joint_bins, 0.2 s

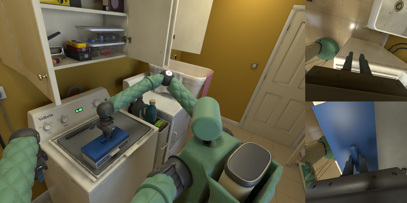R joints 118 -2 -97 101 -64 77 -8, 517 310 108, 0 0 -100, 96 28 0, 15. L joints 40 124 -36 123 116 -84 -64, 415 657 148, 0 0 -100, 96 28 0, 20. Torso joints 545. Base. Camera -169 602 785, 64 -60 -48, -64 -77 10

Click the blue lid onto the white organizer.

127 128 127 129 127 127 129 0 128 128 128 128 128 128 128 47 128 128 128 128
